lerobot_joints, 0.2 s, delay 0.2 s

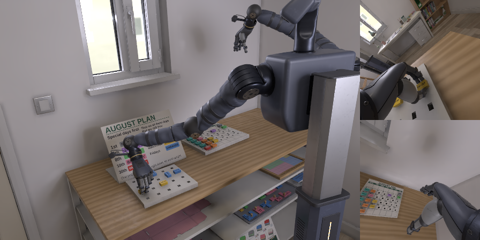R joints 108 18 -72 77 -110 97 -126, 613 -55 576, 0 0 -100, 100 0 0, 96, tips 15 -12 123, 21 106 124, 4 106 125, -13 107 122, -28 104 102. L joints 41 21 79 47 -71 -103 125, 275 623 40, -7 -2 -100, 97 24 -7, 20, tips 15 -30 124, 24 -64 125, 6 -64 125, -10 -40 66, -21 -39 60. Torso joints 825. Base. Camera -791 726 745, 90 -26 -34, -29 -95 -6
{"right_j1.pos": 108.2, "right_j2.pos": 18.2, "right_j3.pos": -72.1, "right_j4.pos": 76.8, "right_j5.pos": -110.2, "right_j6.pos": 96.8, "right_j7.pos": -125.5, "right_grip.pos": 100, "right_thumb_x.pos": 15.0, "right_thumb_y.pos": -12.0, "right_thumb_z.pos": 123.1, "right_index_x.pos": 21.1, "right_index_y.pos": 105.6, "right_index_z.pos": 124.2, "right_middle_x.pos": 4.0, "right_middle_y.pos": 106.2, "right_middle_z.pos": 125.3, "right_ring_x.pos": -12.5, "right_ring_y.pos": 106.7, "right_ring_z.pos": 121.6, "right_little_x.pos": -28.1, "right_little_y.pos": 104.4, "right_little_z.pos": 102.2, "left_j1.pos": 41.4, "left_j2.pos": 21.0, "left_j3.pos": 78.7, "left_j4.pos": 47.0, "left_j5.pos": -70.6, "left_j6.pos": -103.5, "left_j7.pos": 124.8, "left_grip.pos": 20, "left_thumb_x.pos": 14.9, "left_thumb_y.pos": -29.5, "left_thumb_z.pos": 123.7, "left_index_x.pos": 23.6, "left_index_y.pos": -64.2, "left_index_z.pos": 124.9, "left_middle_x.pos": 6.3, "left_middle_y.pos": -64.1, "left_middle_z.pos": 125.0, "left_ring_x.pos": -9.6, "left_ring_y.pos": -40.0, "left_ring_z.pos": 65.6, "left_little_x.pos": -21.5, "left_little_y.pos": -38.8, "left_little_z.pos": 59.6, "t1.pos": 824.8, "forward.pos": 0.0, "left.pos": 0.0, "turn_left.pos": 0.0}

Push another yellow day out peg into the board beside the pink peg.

{"right_j1.pos": 108.2, "right_j2.pos": 18.2, "right_j3.pos": -72.1, "right_j4.pos": 76.8, "right_j5.pos": -110.2, "right_j6.pos": 96.8, "right_j7.pos": -125.5, "right_grip.pos": 100, "right_thumb_x.pos": 14.9, "right_thumb_y.pos": -11.9, "right_thumb_z.pos": 123.1, "right_index_x.pos": 21.1, "right_index_y.pos": 105.6, "right_index_z.pos": 124.3, "right_middle_x.pos": 3.9, "right_middle_y.pos": 106.2, "right_middle_z.pos": 125.3, "right_ring_x.pos": -12.6, "right_ring_y.pos": 106.7, "right_ring_z.pos": 121.6, "right_little_x.pos": -28.2, "right_little_y.pos": 104.3, "right_little_z.pos": 102.2, "left_j1.pos": 41.7, "left_j2.pos": 20.4, "left_j3.pos": 78.1, "left_j4.pos": 49.5, "left_j5.pos": -71.0, "left_j6.pos": -104.7, "left_j7.pos": 123.1, "left_grip.pos": 2, "left_thumb_x.pos": 18.1, "left_thumb_y.pos": -58.3, "left_thumb_z.pos": 112.5, "left_index_x.pos": 21.6, "left_index_y.pos": -49.7, "left_index_z.pos": 119.7, "left_middle_x.pos": 5.3, "left_middle_y.pos": -49.4, "left_middle_z.pos": 118.8, "left_ring_x.pos": -9.5, "left_ring_y.pos": -40.3, "left_ring_z.pos": 60.4, "left_little_x.pos": -20.4, "left_little_y.pos": -40.2, "left_little_z.pos": 55.6, "t1.pos": 824.8, "forward.pos": 0.0, "left.pos": 0.1, "turn_left.pos": 0.0}
